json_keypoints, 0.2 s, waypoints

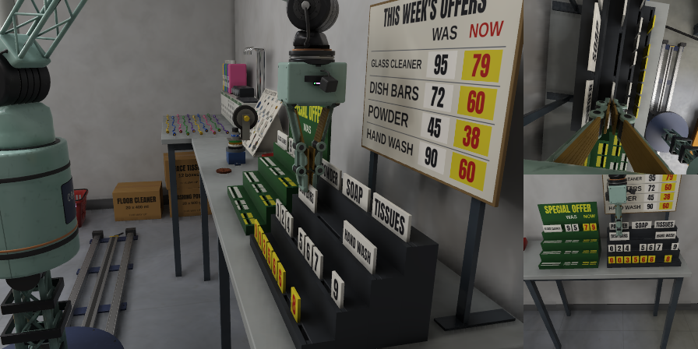R 713 -474 998, 0 0 -100, -100 1 0, 4. Camera 430 -1290 1245, 21 94 -26, 98 -22 0
{"arm": {"points": [713.1, -473.8, 1117.8, 724.4, -474.4, 997.7, 700.7, -474.1, 997.8]}}

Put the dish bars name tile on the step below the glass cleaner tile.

{"arm": {"points": [712.4, -473.2, 1148.3, 722.8, -473.9, 1028.4, 702.8, -473.7, 1028.3]}}
